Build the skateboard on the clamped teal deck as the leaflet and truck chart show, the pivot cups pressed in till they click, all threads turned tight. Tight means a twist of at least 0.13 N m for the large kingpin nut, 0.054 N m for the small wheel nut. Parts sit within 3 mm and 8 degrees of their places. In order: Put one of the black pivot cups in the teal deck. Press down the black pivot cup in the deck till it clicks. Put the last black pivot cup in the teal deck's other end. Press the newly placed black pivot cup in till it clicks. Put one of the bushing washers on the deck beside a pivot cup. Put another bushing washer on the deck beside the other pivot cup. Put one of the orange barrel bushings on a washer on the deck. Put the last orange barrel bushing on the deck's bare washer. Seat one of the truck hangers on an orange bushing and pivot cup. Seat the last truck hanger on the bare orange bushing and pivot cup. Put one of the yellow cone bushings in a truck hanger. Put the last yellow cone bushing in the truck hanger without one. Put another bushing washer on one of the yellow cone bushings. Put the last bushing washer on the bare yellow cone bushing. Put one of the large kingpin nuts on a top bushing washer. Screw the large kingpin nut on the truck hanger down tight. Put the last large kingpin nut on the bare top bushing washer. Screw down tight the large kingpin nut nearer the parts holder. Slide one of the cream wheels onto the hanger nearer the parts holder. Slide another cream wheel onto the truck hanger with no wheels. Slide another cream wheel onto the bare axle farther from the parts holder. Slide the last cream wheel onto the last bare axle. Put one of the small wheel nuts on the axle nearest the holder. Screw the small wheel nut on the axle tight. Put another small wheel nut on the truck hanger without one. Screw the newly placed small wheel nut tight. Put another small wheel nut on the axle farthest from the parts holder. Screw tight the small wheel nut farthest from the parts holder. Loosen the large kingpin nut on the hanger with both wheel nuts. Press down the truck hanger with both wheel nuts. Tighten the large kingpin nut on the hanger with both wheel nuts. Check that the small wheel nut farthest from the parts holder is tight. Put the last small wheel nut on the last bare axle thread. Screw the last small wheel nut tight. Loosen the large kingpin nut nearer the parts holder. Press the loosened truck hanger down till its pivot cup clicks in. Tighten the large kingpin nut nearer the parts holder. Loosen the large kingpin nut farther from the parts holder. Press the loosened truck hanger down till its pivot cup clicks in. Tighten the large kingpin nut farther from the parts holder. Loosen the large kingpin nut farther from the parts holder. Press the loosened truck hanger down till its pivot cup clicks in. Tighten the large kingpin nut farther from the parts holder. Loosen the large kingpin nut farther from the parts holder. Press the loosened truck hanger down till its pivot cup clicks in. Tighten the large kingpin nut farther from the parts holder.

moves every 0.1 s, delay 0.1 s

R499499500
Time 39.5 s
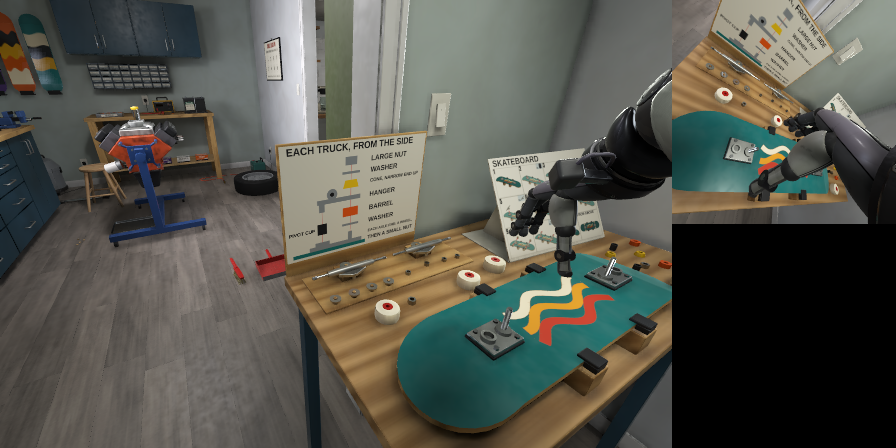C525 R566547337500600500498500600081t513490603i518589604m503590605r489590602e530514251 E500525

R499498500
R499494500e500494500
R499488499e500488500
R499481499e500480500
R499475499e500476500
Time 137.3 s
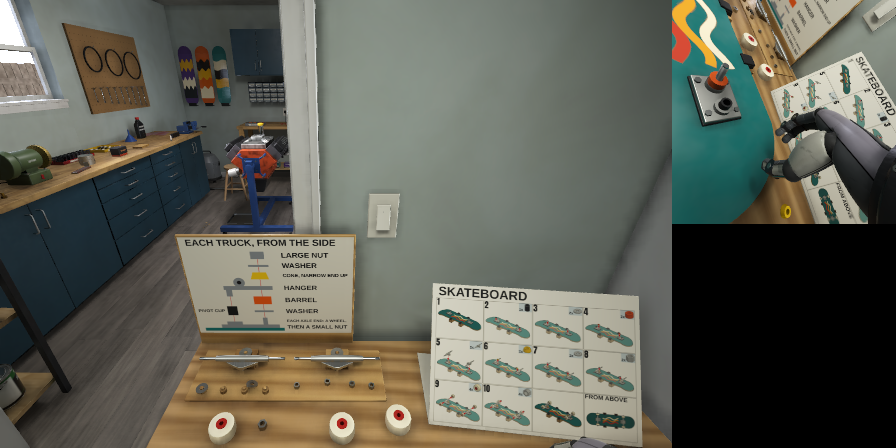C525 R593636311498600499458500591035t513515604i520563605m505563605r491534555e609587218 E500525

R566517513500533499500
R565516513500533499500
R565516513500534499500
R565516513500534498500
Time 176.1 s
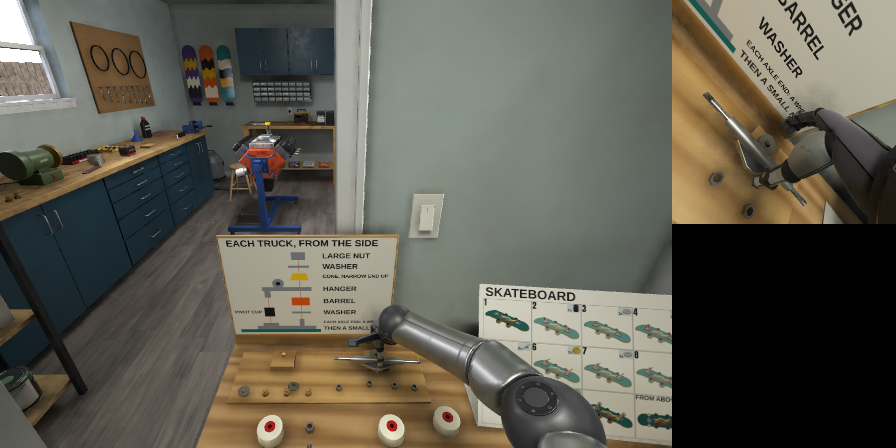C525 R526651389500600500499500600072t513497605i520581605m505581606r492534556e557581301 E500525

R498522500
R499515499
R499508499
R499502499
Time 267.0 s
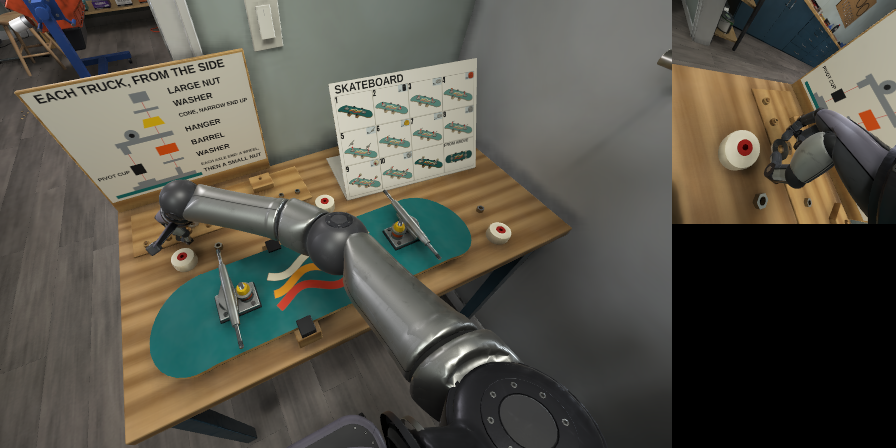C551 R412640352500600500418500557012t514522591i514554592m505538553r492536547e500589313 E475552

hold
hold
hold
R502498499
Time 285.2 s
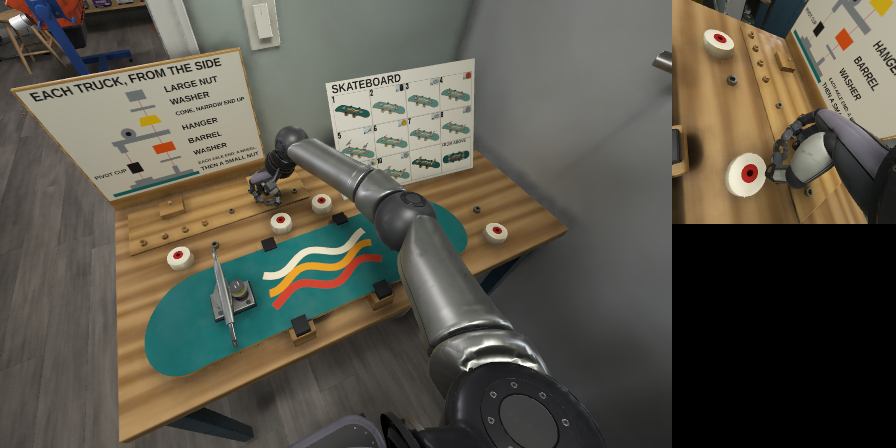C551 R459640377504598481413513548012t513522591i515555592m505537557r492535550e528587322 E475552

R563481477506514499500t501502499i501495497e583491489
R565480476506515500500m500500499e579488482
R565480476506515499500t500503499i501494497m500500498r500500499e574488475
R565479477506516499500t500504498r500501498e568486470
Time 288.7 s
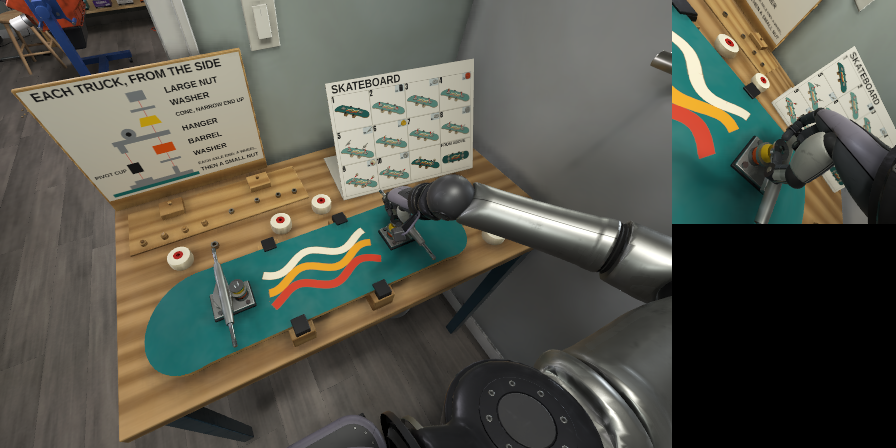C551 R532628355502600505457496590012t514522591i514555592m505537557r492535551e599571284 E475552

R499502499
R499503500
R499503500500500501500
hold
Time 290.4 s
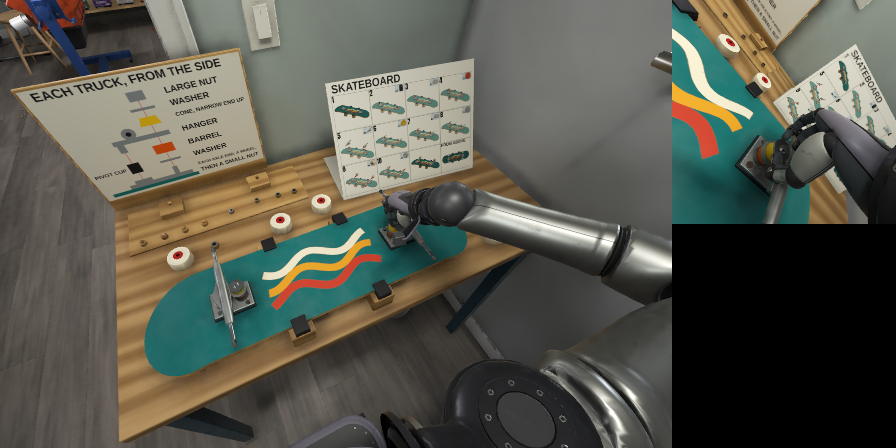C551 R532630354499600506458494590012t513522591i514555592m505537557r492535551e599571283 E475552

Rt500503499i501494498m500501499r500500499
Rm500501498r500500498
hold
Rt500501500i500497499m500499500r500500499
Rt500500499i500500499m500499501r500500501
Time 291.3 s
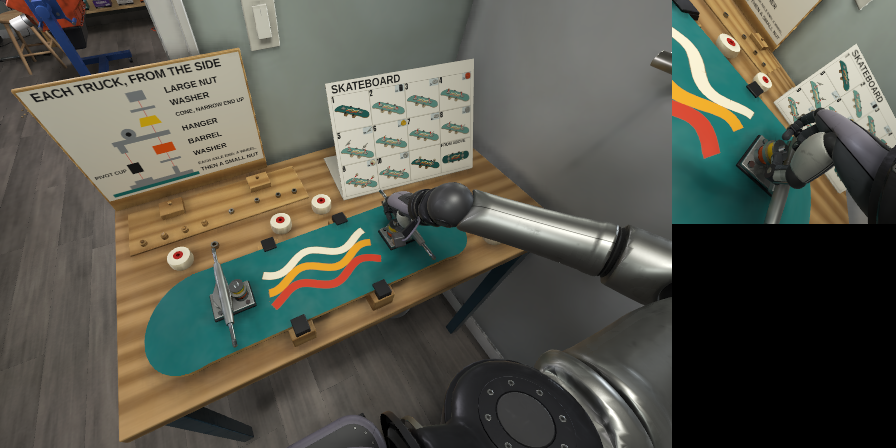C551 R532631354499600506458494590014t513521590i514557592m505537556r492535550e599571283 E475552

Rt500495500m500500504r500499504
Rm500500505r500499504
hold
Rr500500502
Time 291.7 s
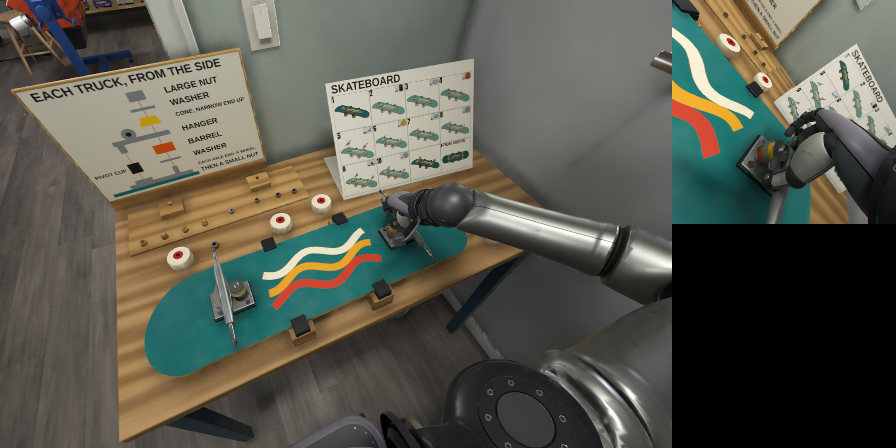C551 R532631354499600506458494590023t513515591i513564592m505536560r492534553e599571283 E475552

R499494500m500500501
R499484500
R499475500
R499470499
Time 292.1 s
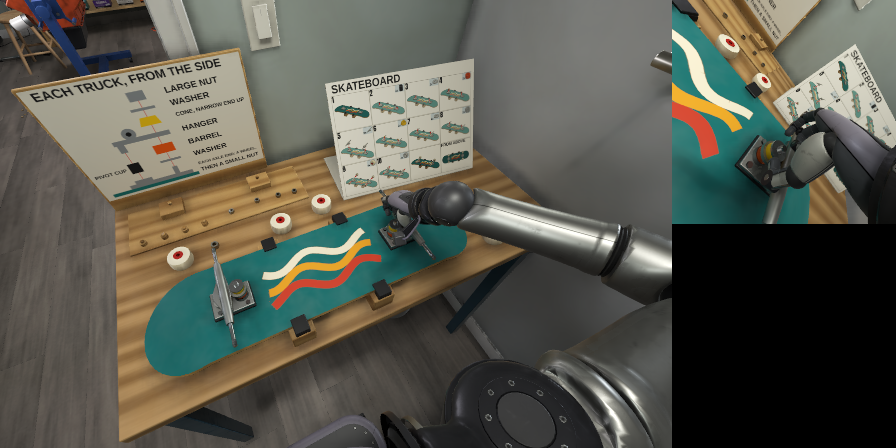C551 R532629354499600506458494590024t513514591i513565592m505536562r492534555e599571283 E475552

R499474499
R499483499
hold
hold
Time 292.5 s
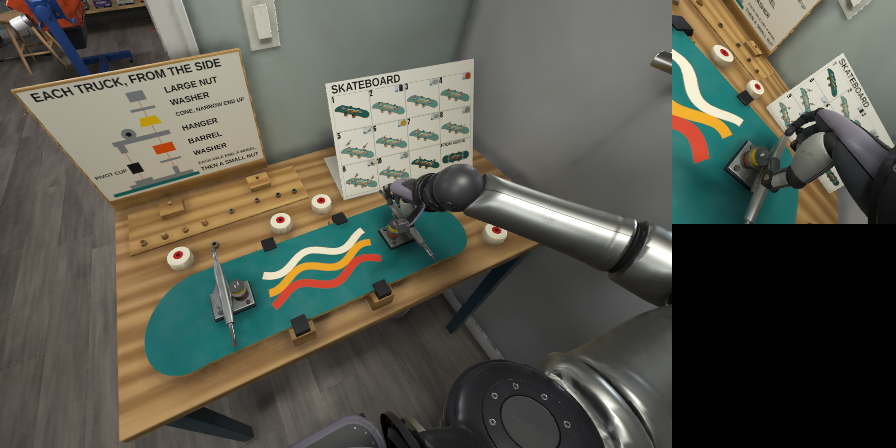C551 R532621354499600506458494590024t513514591i513565592m505536562r492534555e599571282 E475552

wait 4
R499500501
hold
hold
hold
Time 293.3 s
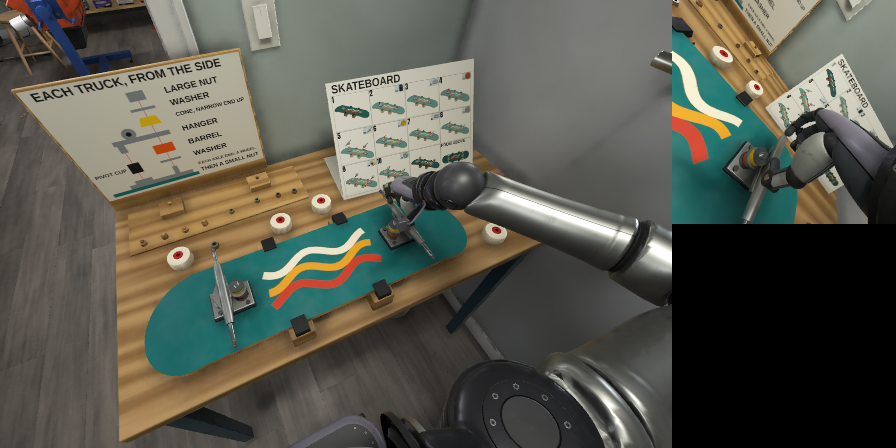C551 R532620354499600506458494590024t513514591i513565592m505536562r492534555e599571282 E475552

hold
Rt501500501i500500501
Rt501496506i499506507
Rt502488512i499515512
Rt502480512i500520511
Rt501479507
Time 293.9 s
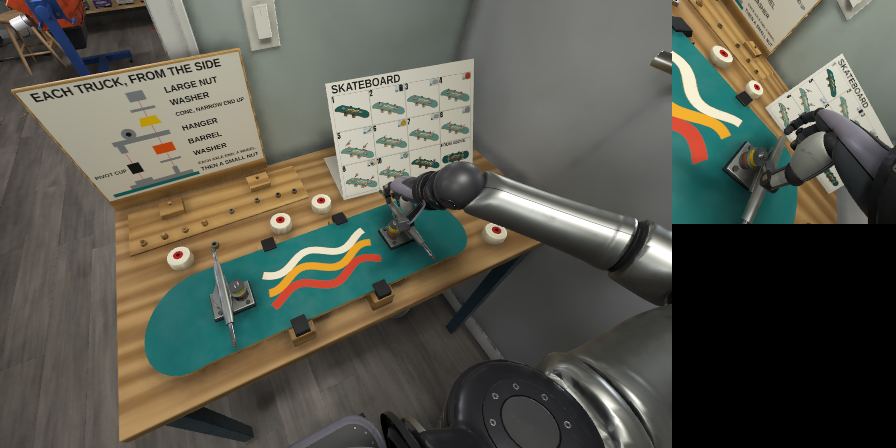C551 R532620355499600506458494590036t515508599i512575602m505536562r492534555e599571282 E475552

Rt499487502i501507501
Rt497495500i500504499
Rt498498499
hold
hold
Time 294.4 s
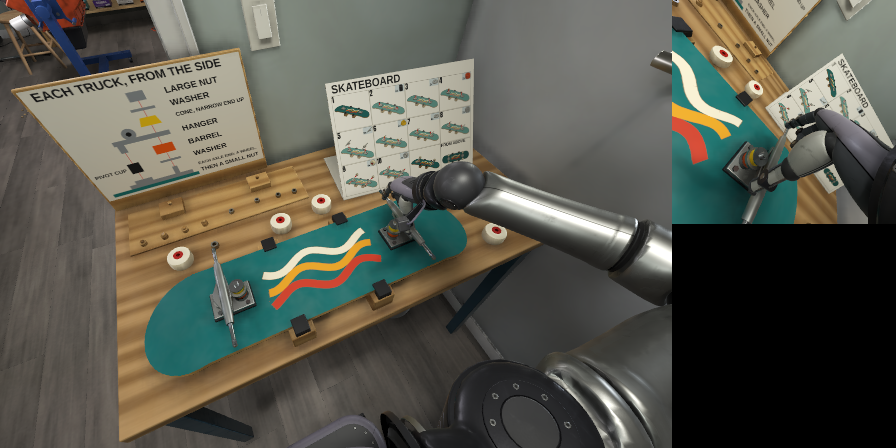C551 R532620355499600506458494590059t513491604i513588604m505536562r492534555e599571282 E475552

R518502508499502500500t500508501i500490501
R537505517499504500500t500516501i500483501
R553510525499506500500t500515501
R557514526499506500500t500513500i500487500e502495491
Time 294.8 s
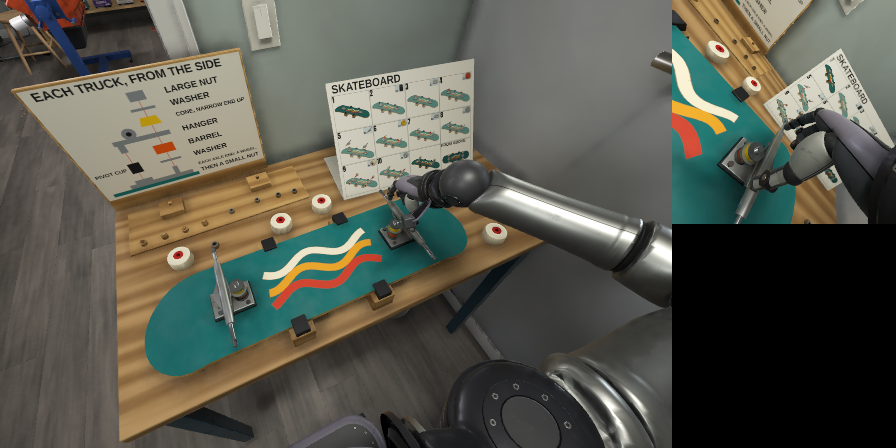C551 R537621357499600505459495591049t513497604i513580605m505536562r492534555e600570281 E475552

R557517527499506500500t500513500i500486500
R556518527499506499500t500504500i500496500
R555519527499506499500t500512499i501490499m500500499r500500499
R555520526499506499500t500501500i500498500m500500501r500499500
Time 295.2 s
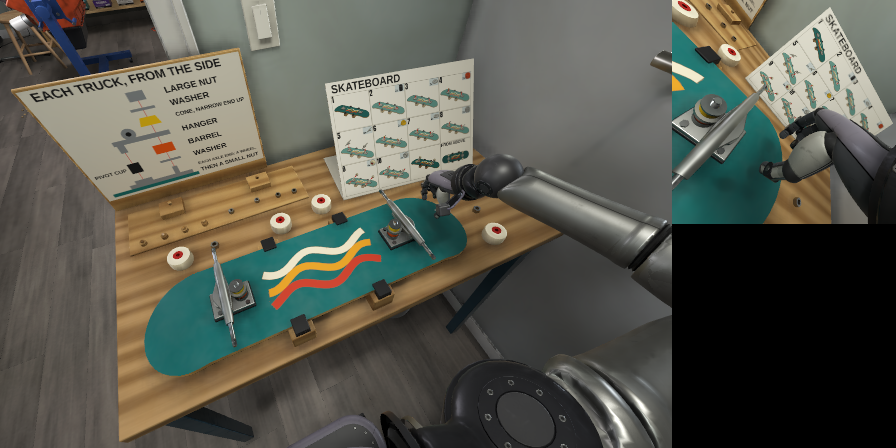C551 R556626366499600504466496594026t513512604i513564605m505536562r492534555e601569279 E475552

R556520526498506500500t500503500i500496500
R556520526499506500500t500502501i500499501m500500501
R555521526499506500500t500508499i500493499m500500499
R554524525499506499500t502522494i503479494m500500497r500500498
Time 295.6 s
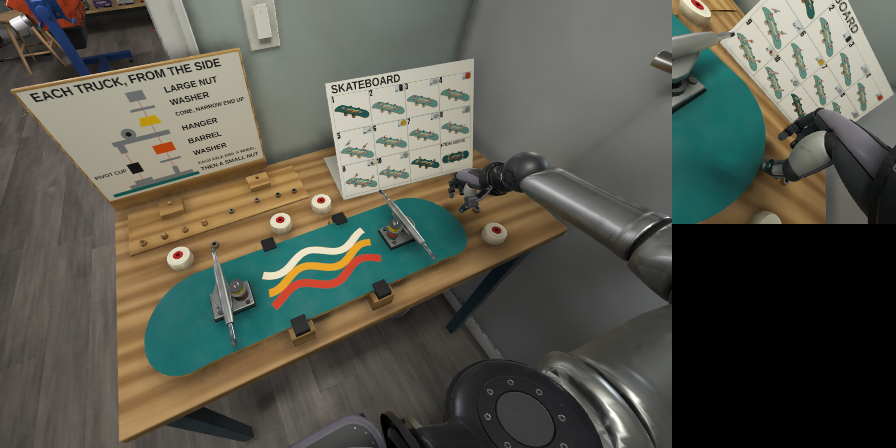C551 R575633375499600502472498596021t513516604i513561605m505536563r492533555e599571282 E475552

R552526524499505499500t500506499i500495499m500500499r500501500
R547527522499505499500t499496501i499506501m500500501
R533519515r500500501
R517510508
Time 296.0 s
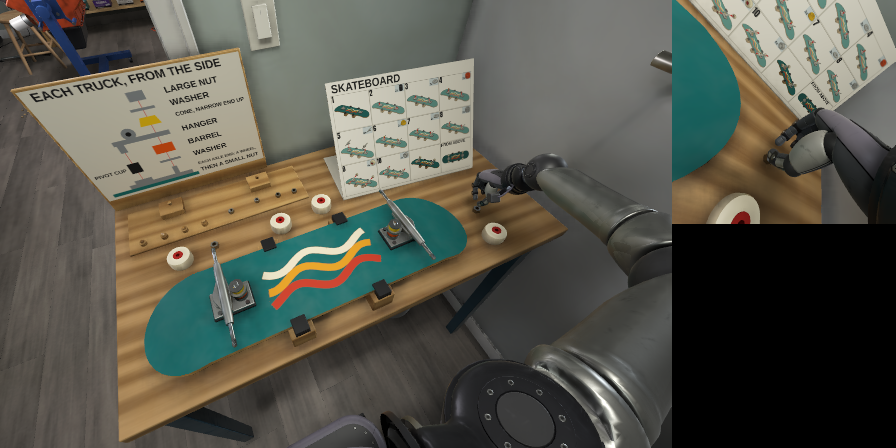C551 R592642383499600500478500597005t513526603i514552604m505536561r492534555e595575290 E475552

hold
hold
hold
hold
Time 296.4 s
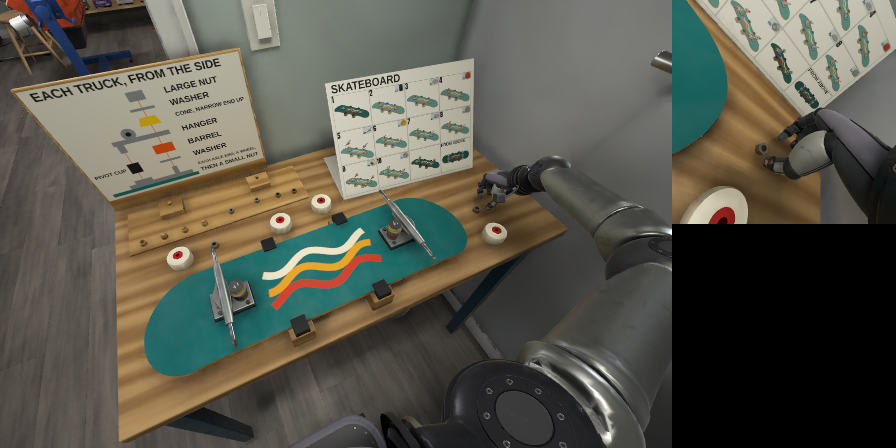C551 R597644385500600500479500598016t512519604i513560605m505536562r492534555e593576294 E475552

R498511504
R498522507
R498528507
R498526505
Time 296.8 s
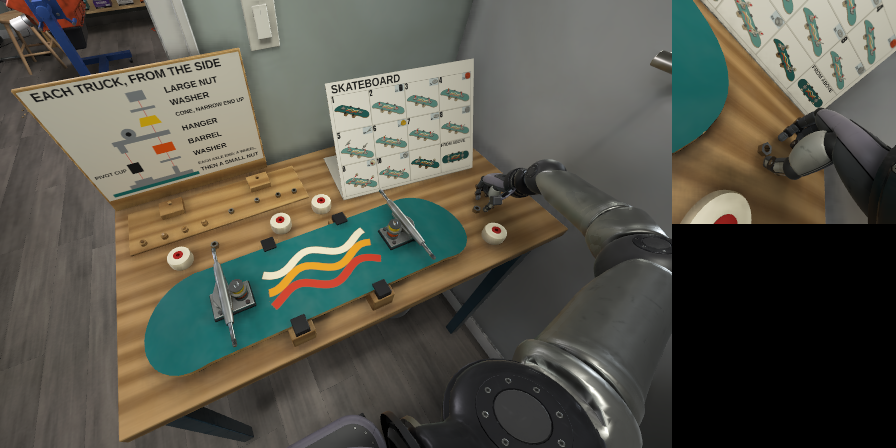C551 R597649387500600500479500598017t512519604i513560605m505536562r492534555e591578296 E475552

R499516501
R499507500
hold
hold
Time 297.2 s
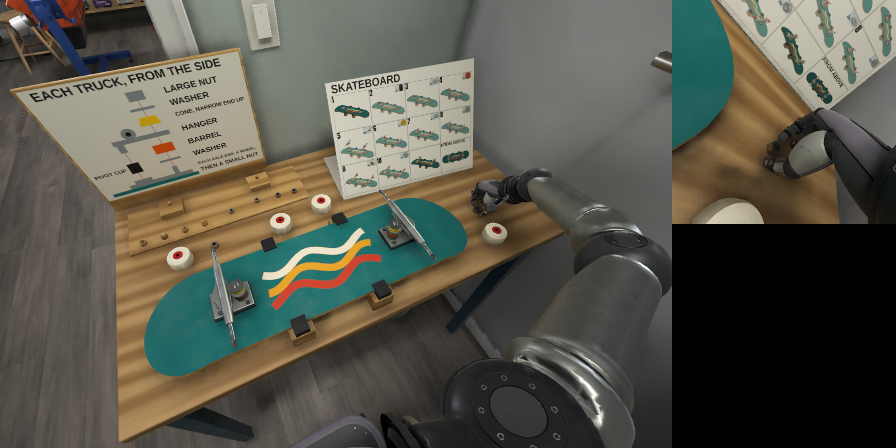C551 R597654388500600500479500598017t512519604i513560605m505536562r492534555e588581299 E475552

hold
Rt501506500i500497500
R498499499
Rt500506500i500497500
Rt500504500i500497500
Rt500504500i500497500
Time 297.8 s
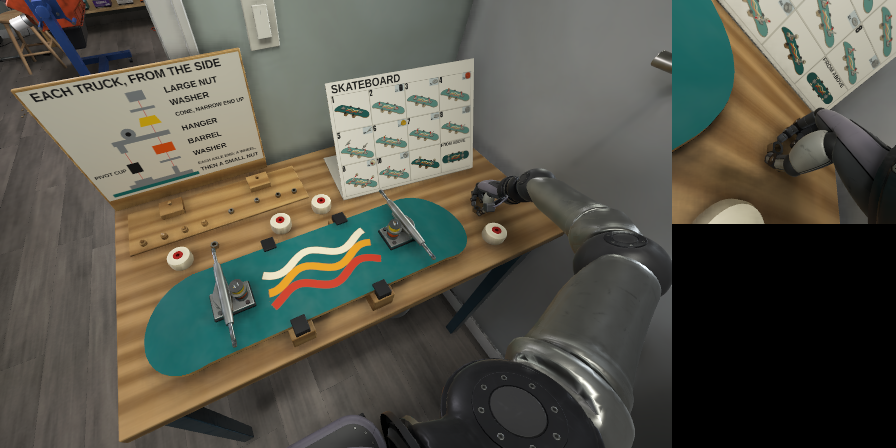C551 R596654388500600500479500598010t513524605i513557605m505536562r492534555e588581299 E475552

Rt500504500i500496500
Rt500504500
Rt500501500i500500501
Rt501506498i501495499m500500499
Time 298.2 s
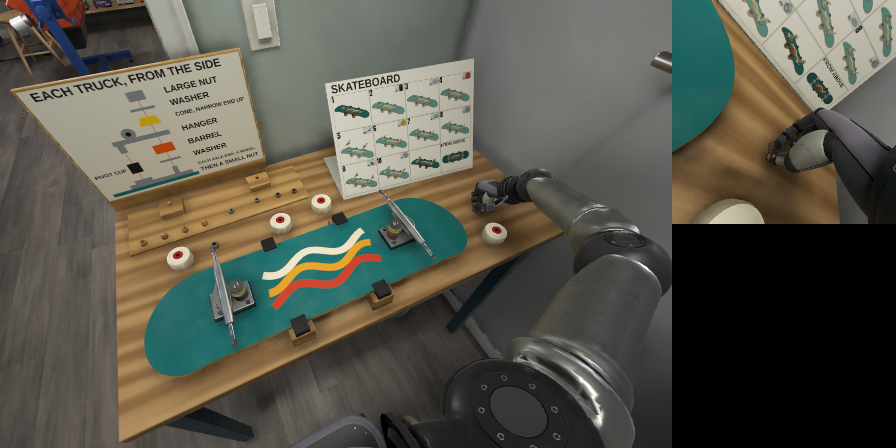C551 R596654388500600500479500598006t513527605i513555605m506536562r492534555e588581299 E475552

Rt501512495i502488496m500500497r500500498
Rt502516494i503483494
Rt501515494m500500497r500500497
R499495499t501516494m500500497
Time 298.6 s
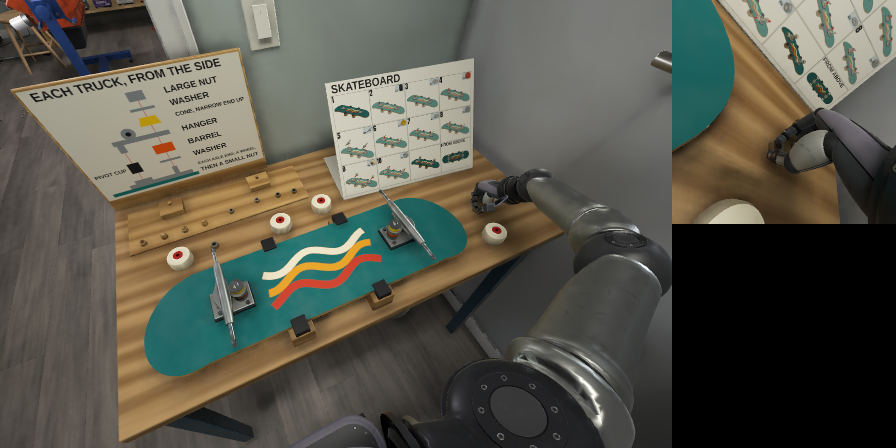C551 R596654388500600500479500598003t513529604i514553605m506537560r492534554e588581299 E475552

R499489499r500500498
R499479499m500500497r500500498
R499468499t502515495r500500498
R499459499
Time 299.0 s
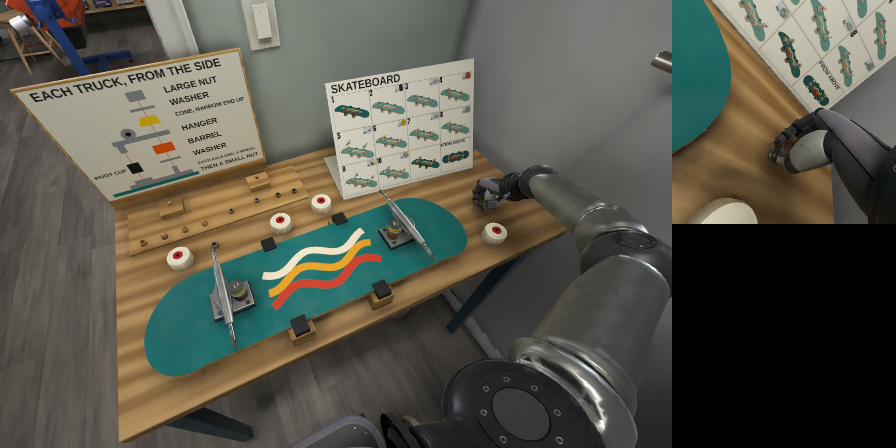C551 R596651387500600500479500598003t512530604i514553605m506537557r492534551e589580298 E475552

R499452499m500500498r500500498
R499449499
R499448499
R499448499t503515494m500501498r500501498
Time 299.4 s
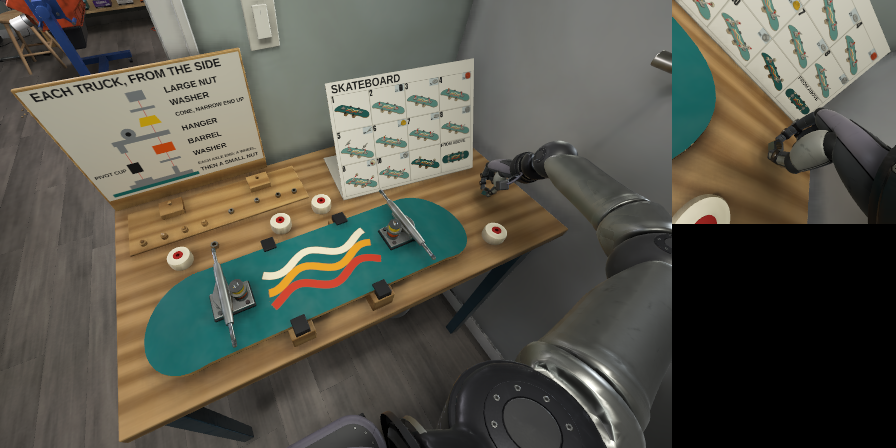C551 R596635388500600500479500598003t512529604i514553605m506537555r492534549e592575294 E475552

R499448499
R499448499
R499448499
R499457499t503515495i501484494r500501499
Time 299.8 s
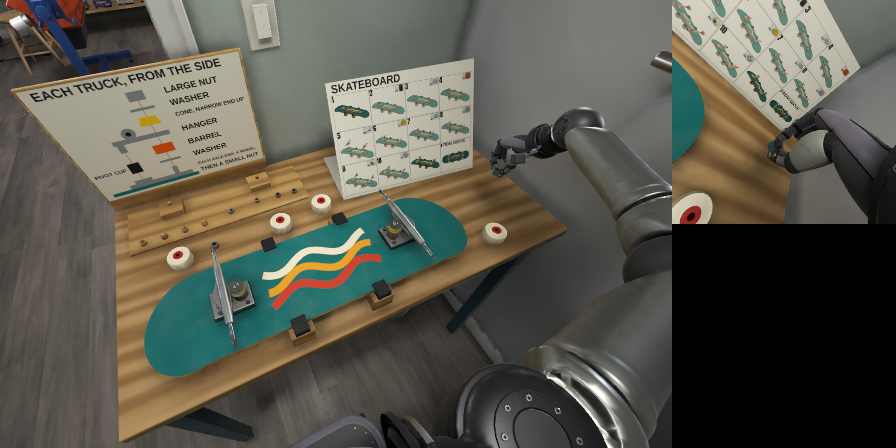C551 R596618388500600500479500598004t513530604i514554605m506538553r492535547e594573292 E475552

R500473499
hold
R499496500
hold
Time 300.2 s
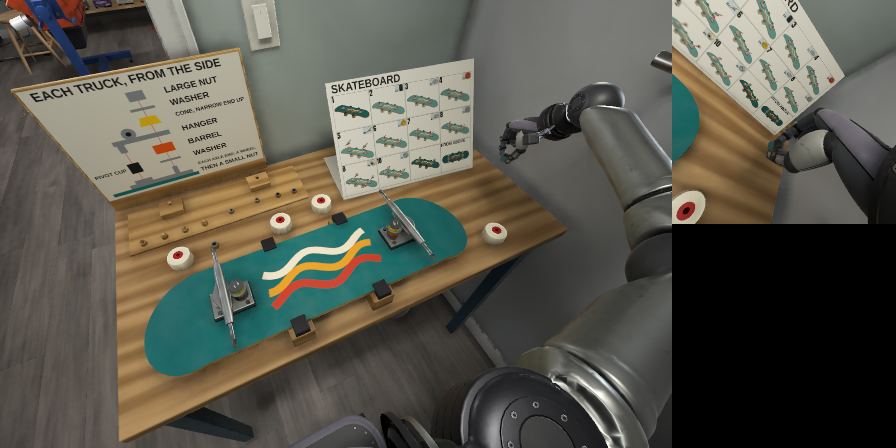C551 R596610387500600500479500598004t514529604i513553605m506538553r492536547e594571292 E475552

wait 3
R498500499
R492501499500496500500
R482505498500490500500
R470508497500481500500t500516494r500501500
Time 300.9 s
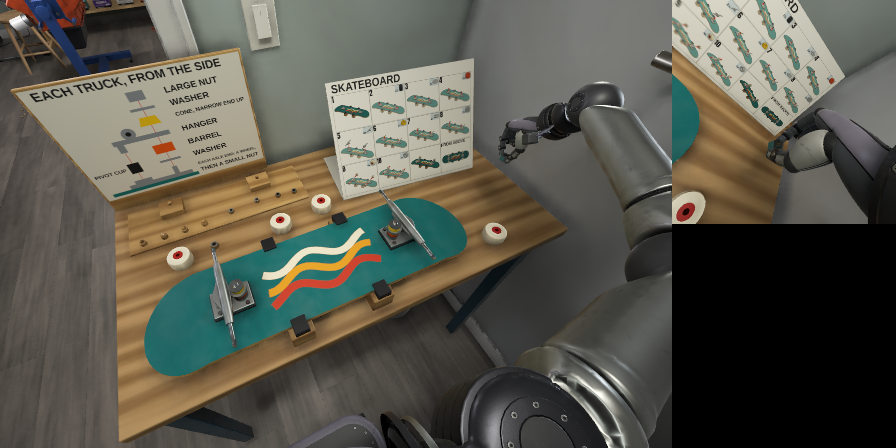C551 R596610387500600500479500598004t515529604i513553605m506538553r492536547e594571292 E475552

R458511494500473500500
R448513491500465500500
R441513487500459500500
R436512484500452500500
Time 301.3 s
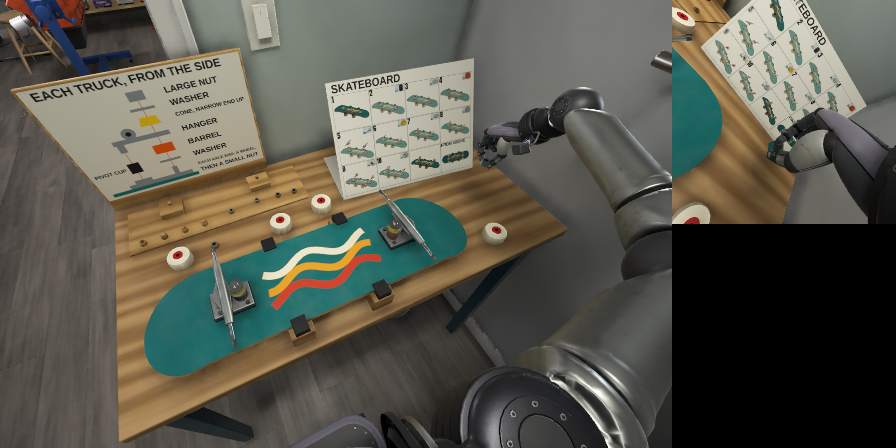C551 R584613386500600500453500588004t514529604i513553605m506538553r492536547e593572293 E475552

R433509479500446500500
R431506474501440501500
R433502469501435501500
R437498465500432501500
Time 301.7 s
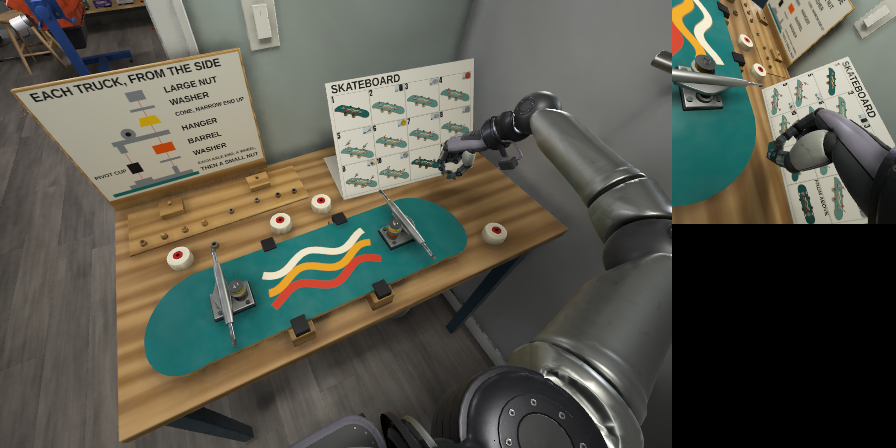C551 R563617380501600500412501547004t514529604i513553605m506538553r492536547e590572298 E475552

R443493462500431501500
R450488461500432501500
R460485461500437501500
R469484465500445500500e470444516
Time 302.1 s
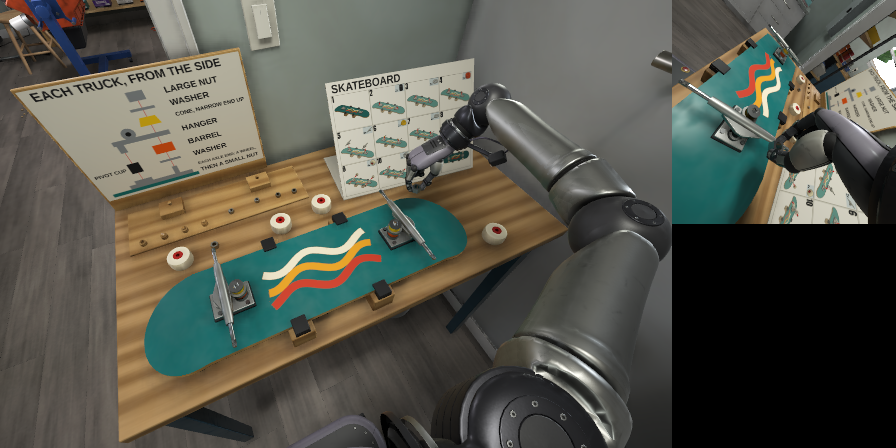C551 R543616368499600501404500472004t513529604i513553605m506538553r492536547e582571305 E475552

R479485470500455500500e473438512
R487485476500465499500e476437506
R496485480500473499500e482448501
R503487486500483499500
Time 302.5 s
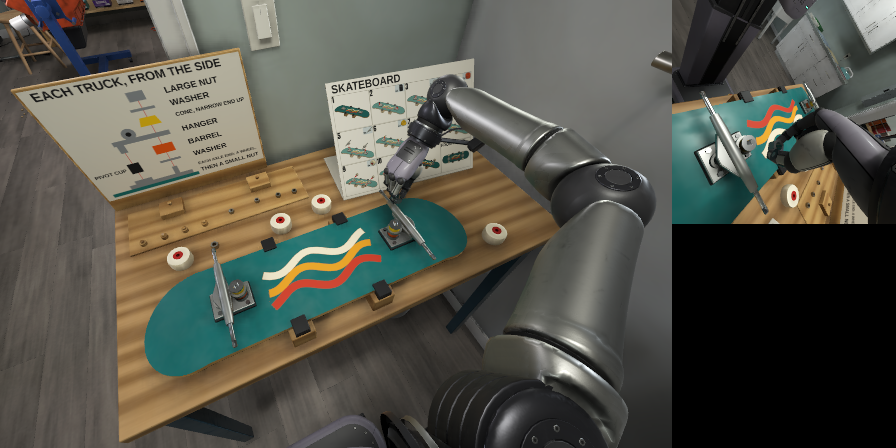C551 R533613359498600500431498427004t513529604i513553605m506538553r492536547e575561310 E475552

hold
hold
R500500499
hold
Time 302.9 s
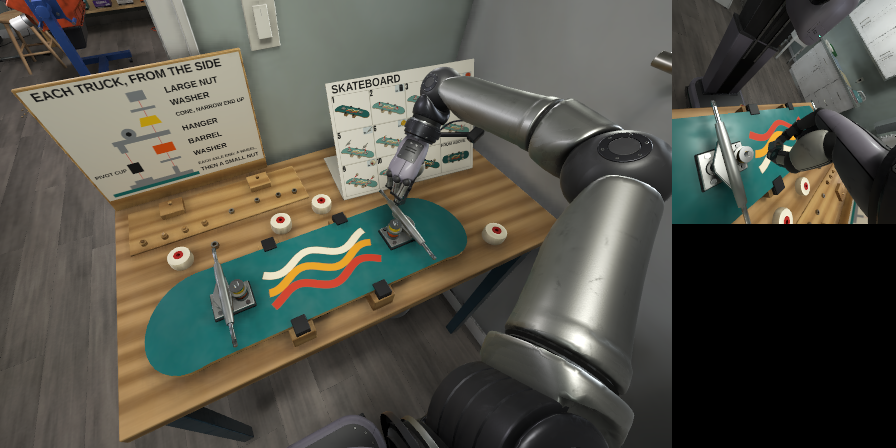C551 R533610355498600500443499418004t513529604i513553605m506538553r492536547e573553310 E475552

Rt500515494
hold
hold
hold
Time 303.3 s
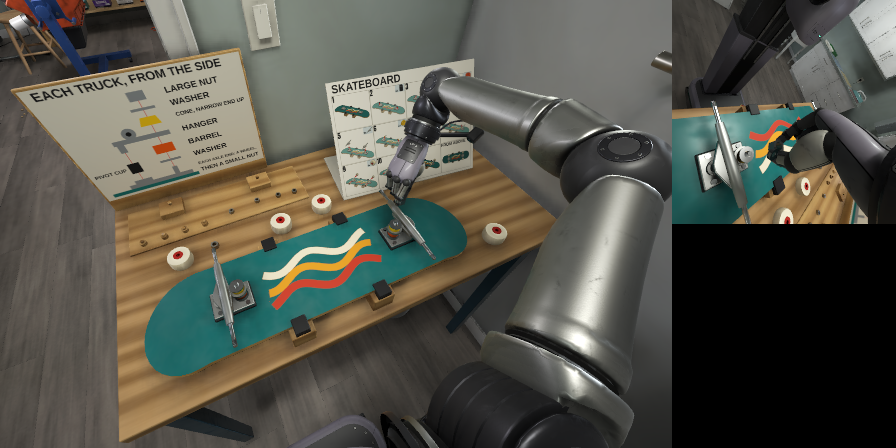C551 R533610355498600500443499418004t513529604i513553605m506538553r492536547e573553310 E475552

R500499498
hold
hold
hold
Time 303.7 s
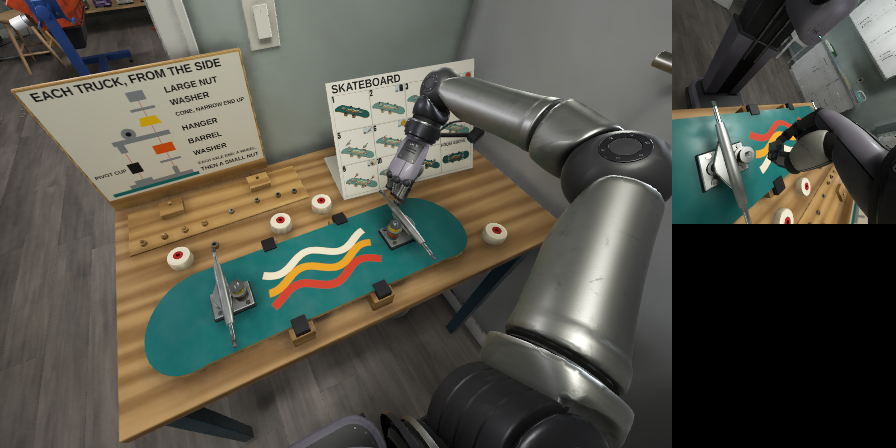C551 R534610355498600500443499418004t512529604i513553605m506538553r492536547e573553310 E475552

hold
R499523500
R499544500
R499543499
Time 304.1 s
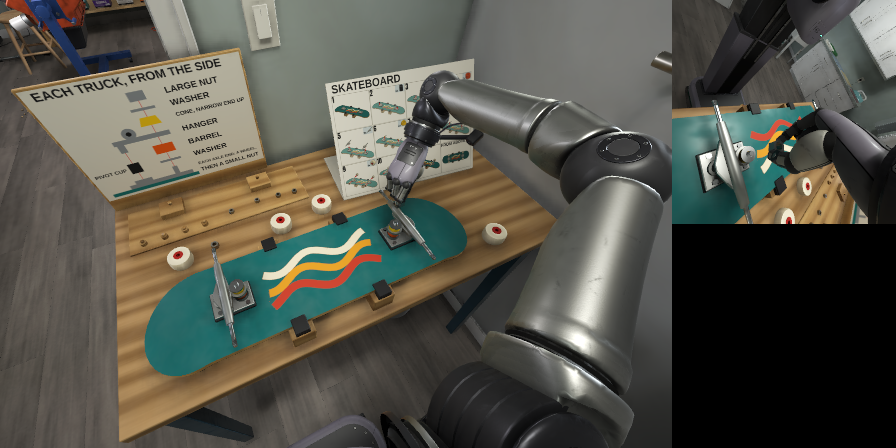C551 R534613355498600500443499418004t512529604i513553605m506538553r492536547e573553310 E475552

R499525499
R499508499501499500500
hold
hold
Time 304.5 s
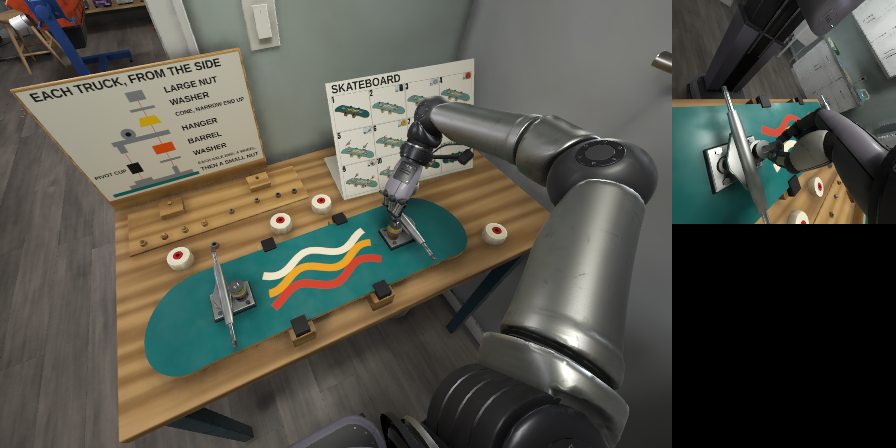C551 R533622355498600500443499418004t512529604i513553605m506538553r492536547e572557312 E475552

hold
R499501499498500500500
R500503498496500500500
R500504498
R499504498
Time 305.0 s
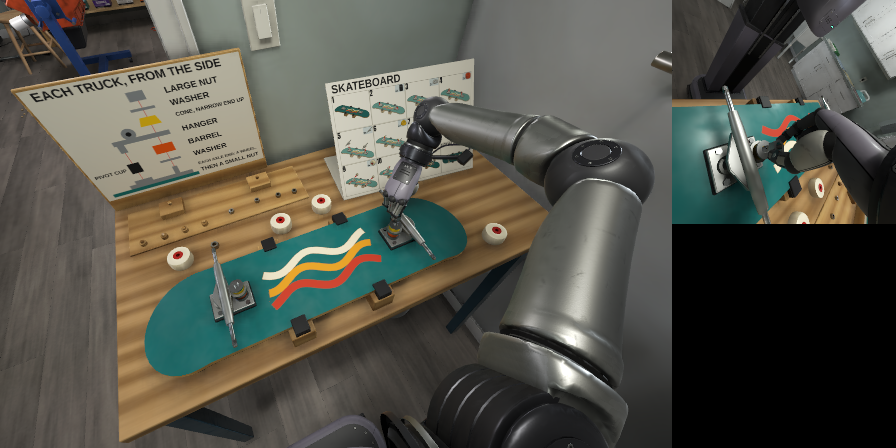C551 R534623355498600498443498418004t512529604i513553605m506538553r492536547e571557312 E475552

R499502499t502515495
hold
hold
hold
